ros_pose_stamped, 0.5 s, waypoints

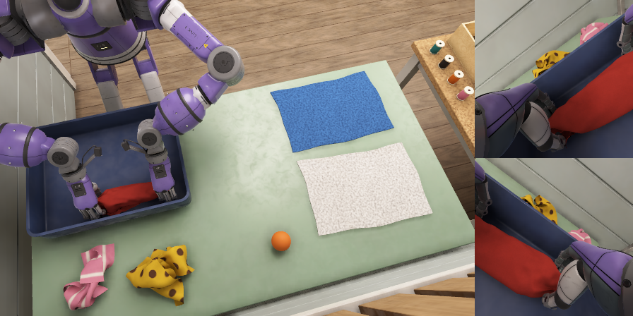R 526 -117 25, 0 0 -100, 100 0 0, 44, tips 15 17 124, 21 76 125, 4 77 125, -13 76 122. L 529 95 25, 0 0 -100, -100 1 0, 44, tips 15 -17 125, 21 -76 125, 4 -77 125, -12 -76 122. Base. Camera 874 249 1040, -36 10 -93, 25 97 1
right_pose: {position: {x: 0.5262, y: -0.1165, z: 0.0255}, orientation: {x: 0.709, y: 0.706, z: 0.001, w: 0.001}}
right_gripper: {position: 0.0443}
right_thumb: {thumb_x: 0.0152, thumb_y: 0.0172, thumb_z: 0.1244}
right_index: {index_x: 0.0208, index_y: 0.0764, index_z: 0.1251}
right_middle: {middle_x: 0.0041, middle_y: 0.0765, middle_z: 0.1251}
right_ring: {ring_x: -0.0128, ring_y: 0.0764, ring_z: 0.1216}
left_pose: {position: {x: 0.5289, y: 0.0950, z: 0.0255}, orientation: {x: -0.704, y: 0.710, z: 0.000, w: 0.000}}
left_gripper: {position: 0.0440}
left_thumb: {thumb_x: 0.0149, thumb_y: -0.0173, thumb_z: 0.1245}
left_index: {index_x: 0.0212, index_y: -0.0759, index_z: 0.1251}
left_middle: {middle_x: 0.0038, middle_y: -0.0766, middle_z: 0.1253}
left_ring: {ring_x: -0.0124, ring_y: -0.0764, ring_z: 0.1216}
base: {forward: 0.0000, left: 0.0000, turn_left: 0.000}

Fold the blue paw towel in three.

right_pose: {position: {x: 0.5158, y: -0.1211, z: 0.1524}, orientation: {x: 0.709, y: 0.706, z: 0.001, w: 0.001}}
right_thumb: {thumb_x: 0.0153, thumb_y: 0.0173, thumb_z: 0.1245}
right_index: {index_x: 0.0207, index_y: 0.0763, index_z: 0.1251}
right_middle: {middle_x: 0.0044, middle_y: 0.0770, middle_z: 0.1249}
right_ring: {ring_x: -0.0128, ring_y: 0.0764, ring_z: 0.1215}
left_pose: {position: {x: 0.5168, y: 0.1000, z: 0.1519}, orientation: {x: -0.704, y: 0.710, z: 0.000, w: 0.000}}
left_gripper: {position: 0.0444}
left_thumb: {thumb_x: 0.0151, thumb_y: -0.0170, thumb_z: 0.1237}
left_index: {index_x: 0.0213, index_y: -0.0762, index_z: 0.1259}
left_middle: {middle_x: 0.0038, middle_y: -0.0773, middle_z: 0.1248}
left_ring: {ring_x: -0.0124, ring_y: -0.0765, ring_z: 0.1215}
base: {forward: 0.0000, left: -0.0001, turn_left: 0.000}
